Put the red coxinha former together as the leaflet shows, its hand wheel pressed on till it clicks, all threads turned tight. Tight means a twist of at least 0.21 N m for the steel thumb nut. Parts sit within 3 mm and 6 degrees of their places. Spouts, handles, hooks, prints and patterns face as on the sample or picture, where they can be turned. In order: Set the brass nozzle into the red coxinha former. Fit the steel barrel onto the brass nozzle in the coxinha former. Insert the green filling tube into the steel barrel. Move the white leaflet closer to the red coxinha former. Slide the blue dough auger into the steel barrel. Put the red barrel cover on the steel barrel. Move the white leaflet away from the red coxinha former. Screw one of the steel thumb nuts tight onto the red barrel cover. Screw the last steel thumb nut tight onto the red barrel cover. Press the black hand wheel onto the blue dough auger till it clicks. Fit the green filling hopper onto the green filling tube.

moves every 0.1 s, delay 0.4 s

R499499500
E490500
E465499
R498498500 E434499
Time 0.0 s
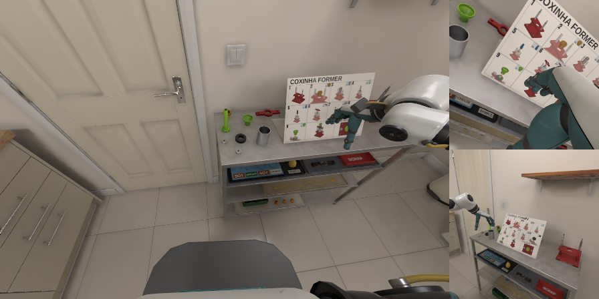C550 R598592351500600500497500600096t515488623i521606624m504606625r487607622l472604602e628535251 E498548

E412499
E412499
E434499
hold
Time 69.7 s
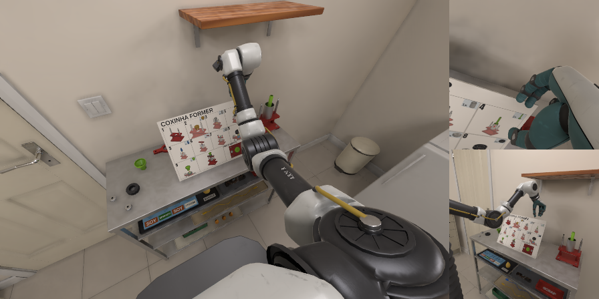C548 R514594421500600499482501598037t515521625i524573626m506573625r490540566l478539559e528587331 E473548

hold
hold
R488498496499497499500
R476499495498494499500
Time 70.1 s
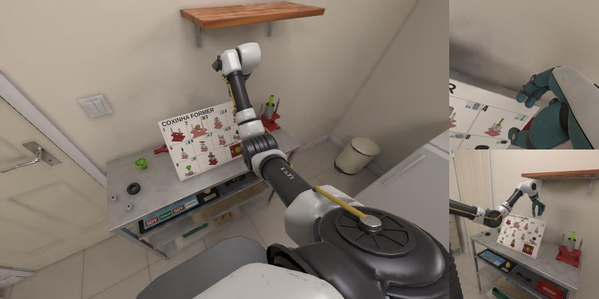C548 R515594421500600499482501598037t515521625i524573626m506573625r490540566l478539559e529587331 E473548

R460500493496491499500
R451501492495489498500
R444501490494487498500
R446501490494487498500
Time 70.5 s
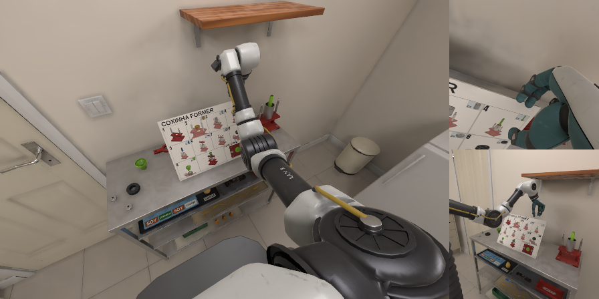C548 R511594421501600497478503598037t515521625i524573626m506573625r490540566l478539559e526586331 E473548

R454501491495488498500
R464502493496491499500
R478507496498494499500
R488511497499496500500
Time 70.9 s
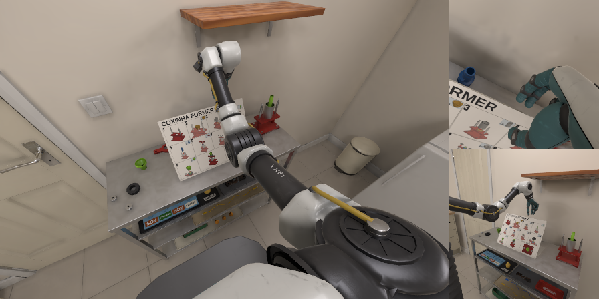C548 R491595418505599490463511592037t515521625i524573626m506573625r490540566l478539559e514579331 E473548

R497510498
hold
hold
R499498498
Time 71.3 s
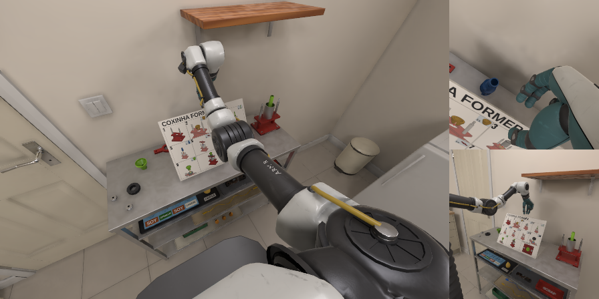C548 R482598416508599487455515588037t515521625i524573626m506573625r490540566l478539559e508575331 E473548

hold
hold
R500503494499501500500t500506500i500494500m500495500
R501508491499502500500
R501514490i500494500m500495500
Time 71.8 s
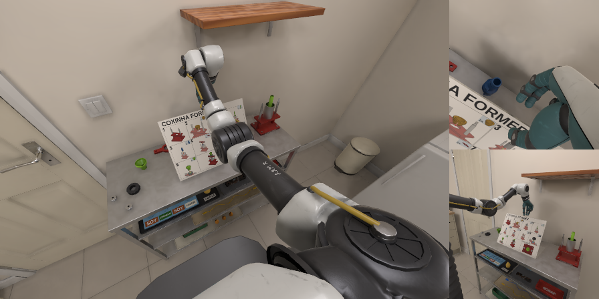C548 R481600416507599487454515588037t515521625i524573626m506573625r490540566l478539559e508576330 E473548

R501516492t500505500i500494500m500495500
R501516494t500505500i500494500m500495500
R501513496t500505500i500494500m500495500
R500508497500501500500t500505500i500493500m500495500
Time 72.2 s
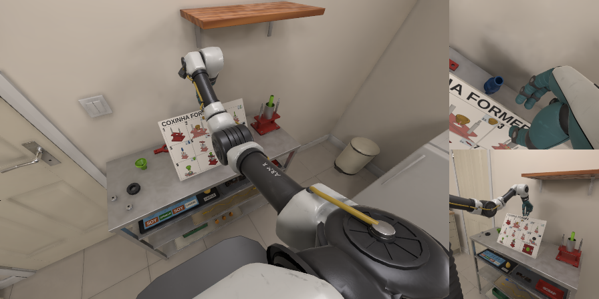C548 R481602414507599486456516588027t515526625i524567626m506569625r490540566l478539559e509580329 E473548

Rt500505500i500494500m500495500
Rt500505500i500493500m500495500
Rt500505500i500493500m500495500
Rt500505500i499498499m500495500
